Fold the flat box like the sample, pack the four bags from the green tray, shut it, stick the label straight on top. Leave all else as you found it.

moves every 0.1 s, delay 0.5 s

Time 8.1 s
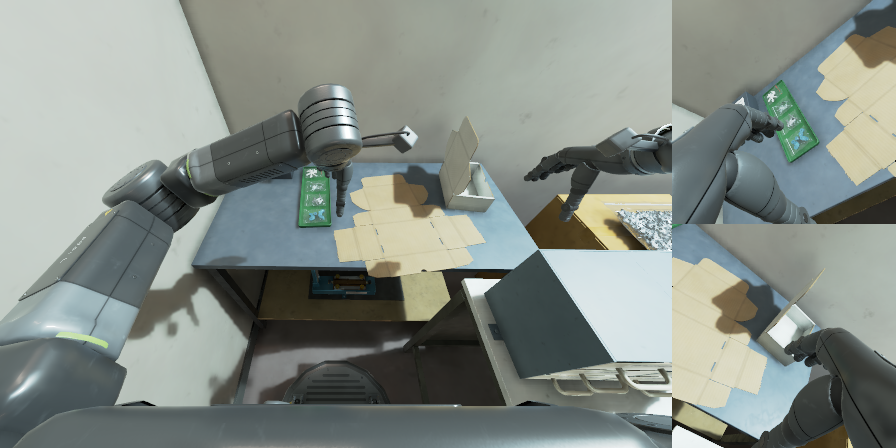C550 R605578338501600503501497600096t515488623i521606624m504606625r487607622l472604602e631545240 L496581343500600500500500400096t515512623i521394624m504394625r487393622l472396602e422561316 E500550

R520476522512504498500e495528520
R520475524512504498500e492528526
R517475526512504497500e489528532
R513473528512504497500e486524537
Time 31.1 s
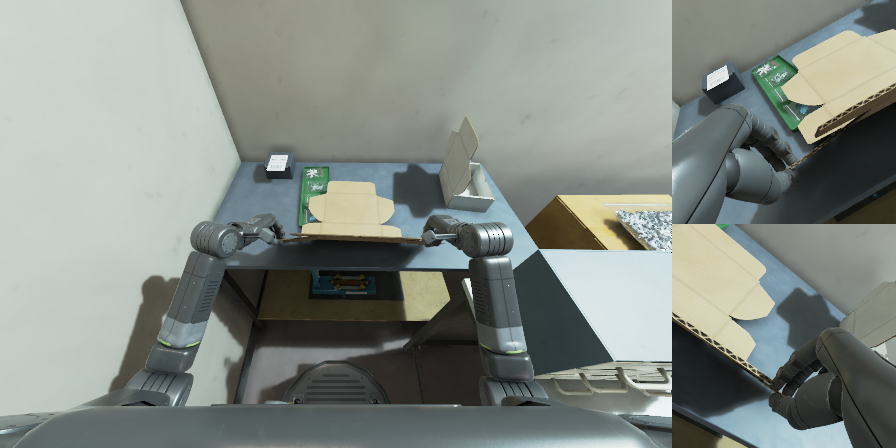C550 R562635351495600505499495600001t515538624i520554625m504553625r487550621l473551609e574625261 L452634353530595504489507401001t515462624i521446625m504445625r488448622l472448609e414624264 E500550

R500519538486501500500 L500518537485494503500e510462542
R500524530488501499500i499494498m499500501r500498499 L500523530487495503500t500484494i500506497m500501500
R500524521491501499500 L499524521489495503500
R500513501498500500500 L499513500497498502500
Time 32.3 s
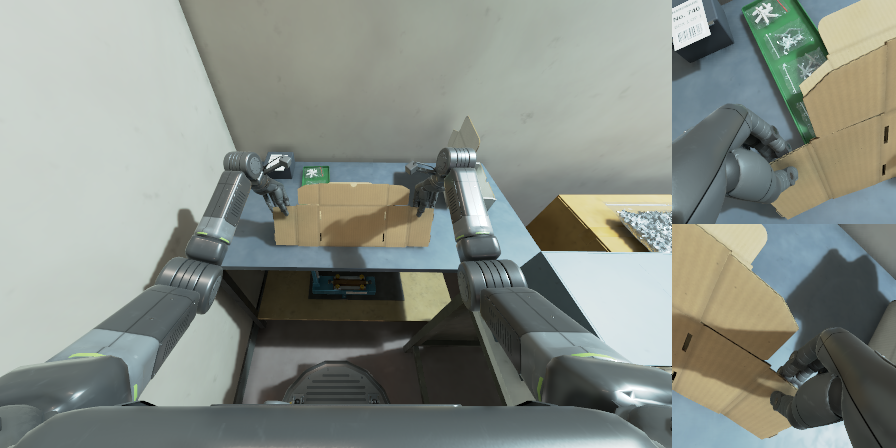C550 R563635375494595469502532595000t515540623i520553625m504553625r488551622l473551609e570608291 L452635377530591471502469405000t515460624i521446625m504447625r488448622l472448609e420608292 E500550

R499505468519500500500 L499505468520503500500
R499508472520500500500 L499508471520502500500
R499510474520500500500 L499510474520501500500
R499512476519500499500 L499513476520501500500
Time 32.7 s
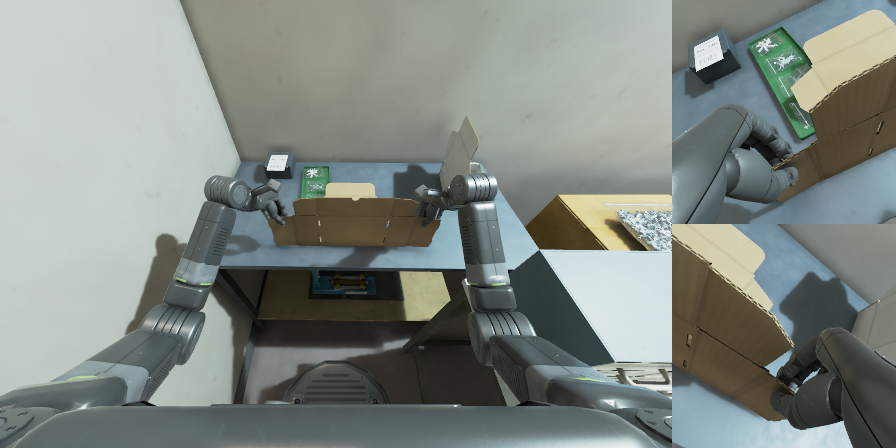C550 R563632361495600495500505600000t515540623i520553625m505553625r488551622l473550609e574622269 L452632363530595494496496400000t515460624i521446625m504446625r488448622l472448609e412620272 E500550

R499515478519500499500 L499515478520501500500
R499517480519500500500 L499517480520501500500
R500519482520500500500 L500519482520501500500
R500521484520500500500 L500521484520500500500
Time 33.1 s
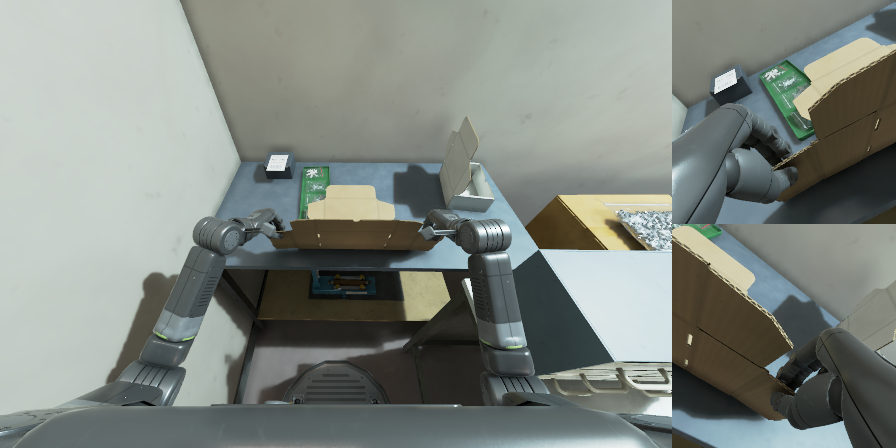C550 R563635351495597523500477597000t515540623i520553625m505553625r488551622l473550609e573629244 L452635352530593521493524403000t515460624i521446625m504447625r488449622l472448609e408626249 E500550

R500522485519500499500 L500522485520500500500
R500523486519500499500 L500523486520500500500
R499524488520500500500 L500524487520500500500
R500526490520500500500 L500525489520500500500t499486494i499508497r500503498
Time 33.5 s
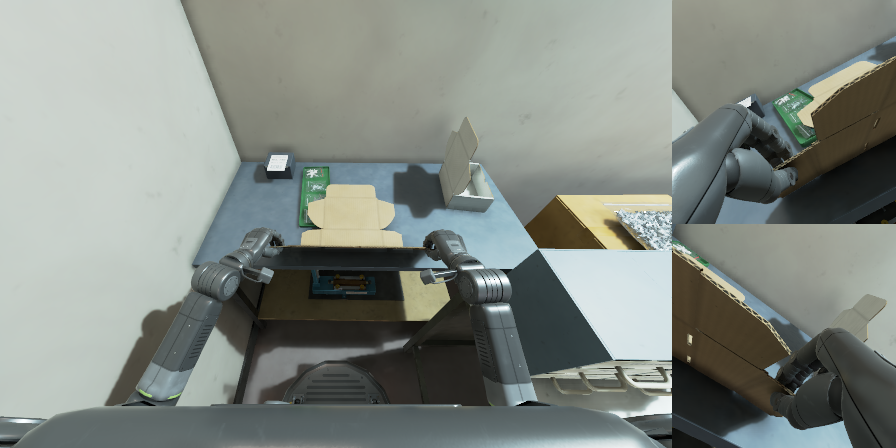C550 R562640342496587549500451587000t515539624i520553625m505553625r488551622l473550609e570629220 L452640345531583546491551414000t515460624i521446625m504446625r488449622l472448609e408627228 E500550

R500527492519500500500 L499527492520501501500
R500528494519500500500 L500528494519501501500
R500529495520500500500t501515494i500493497l499500500 L500529495519500501500
R500528496519500499500 L500528495518500501500
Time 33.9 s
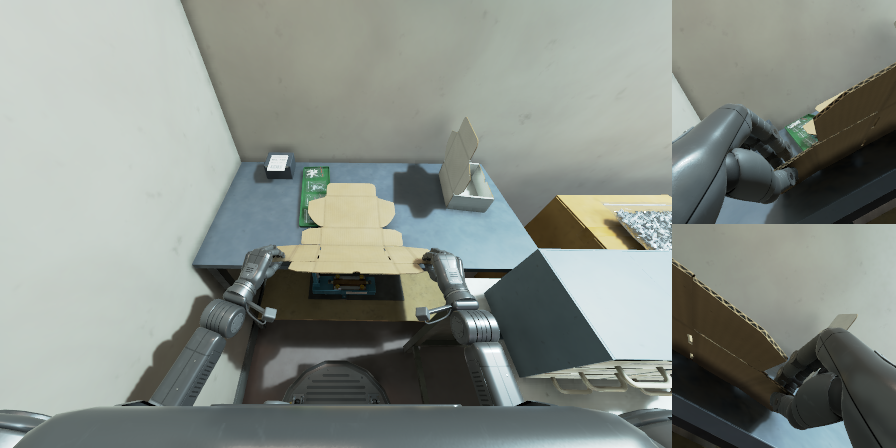C550 R562648337496570572499428570000t515539624i520553625m505553625r488551622l473550609e569625208 L452648339531567568491573432000t515460624i521446625m504446625r488449622l472448609e410625218 E500550

R500518498512500500500 L500518497512500500500
L500507499505500500500
R500500501
hold
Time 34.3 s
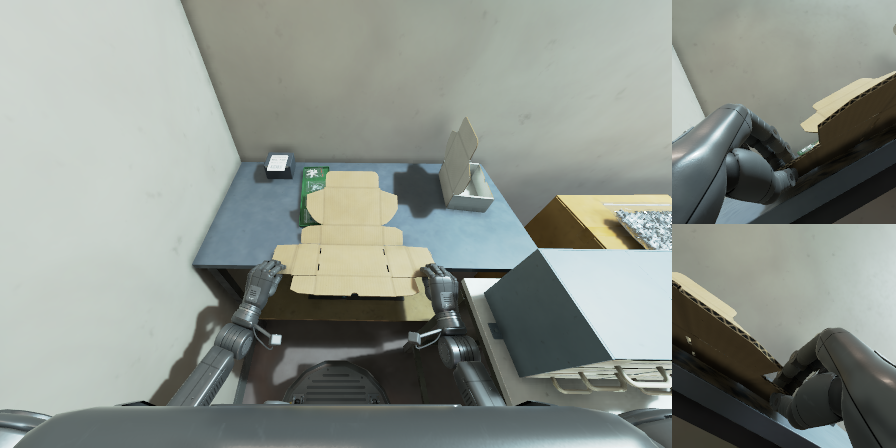C550 R562658334497546589499411546000t515539624i520553624m505553625r488551622l473550609e570626212 L452658336531545584490589456000t515461624i520447624m504446625r487448621l472448609e413627221 E500550

hold
hold
hold
R500500502500500500500
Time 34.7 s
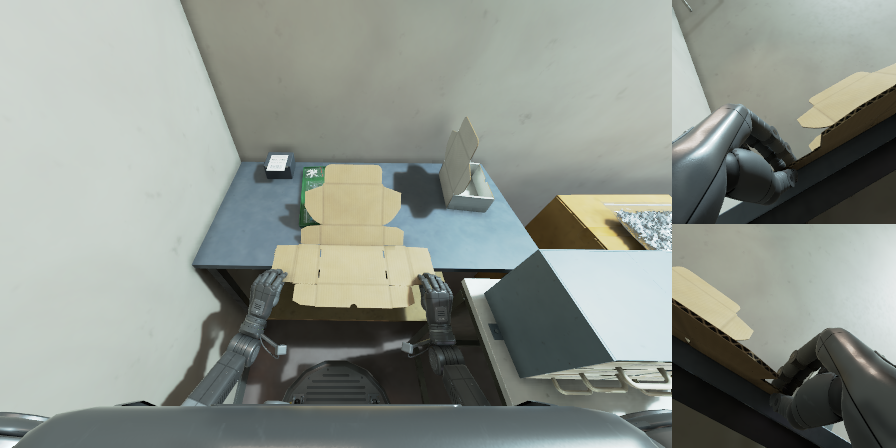C550 R562664332497533594499405533000t515539624i520553624m505553625r488551622l473550609e568628216 L452664335531532590489595470000t514461624i520447624m504446625r487448621l472448609e416629225 E500550

L499501501
Lt500484494i500506498r501503499
hold
Rt502516494i500494498r500496498l500501500
hold
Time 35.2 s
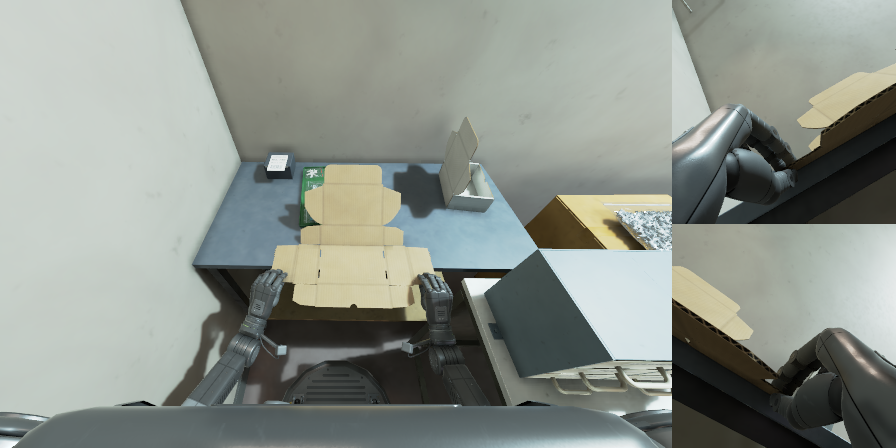C550 R562664332497533594498405533000t515539624i520553624m505553625r488551622l473550609e568628217 L452664335531532590489595470000t514461624i520447624m504446625r487448621l472448609e416629225 E500550

R500500499 L500500500
R500500496 L500500497
R500500495t501509497i500496499m500499500r501498499 L500500495t500491497i500504498m500501499r500502499
Rt500501500i500499500m500499500r500499500 Lt500499500i500501500m500501500r500501500
Rt500499500i500501500m500501500r500501500l500501500 Lt500501500i500499500m500499500r500499500l500499500
Rt500499500i500502500m500502500r500502500l500502500 Lt500501500i500498500m500498500r500498500l500498500
Rt500499500i500503500m500503500r500503500l500503500 Lt500501499i500497500m500497500r500497500l500497500
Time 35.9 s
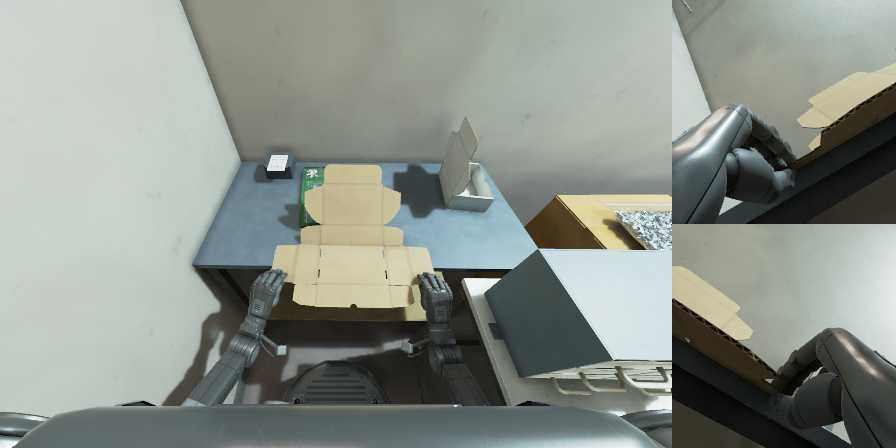C550 R562664332497532595498405532000t515539624i521553625m505553625r487551622l473551609e568628216 L452664334531532590489595470000t514461624i521447625m504446625r487448622l472448609e416629225 E500550

Rt500498500i500503500m500503500r500503500l500503500 L500500501t500502499i500497500m500497500r500497500l500497500
Lt500502500
Rt500499500i500502500m500503500r500504500l500505500 Li500498500m500498500r500496500l500495500
Ri500502500r500505500l500506500 Lr500496500l500493500
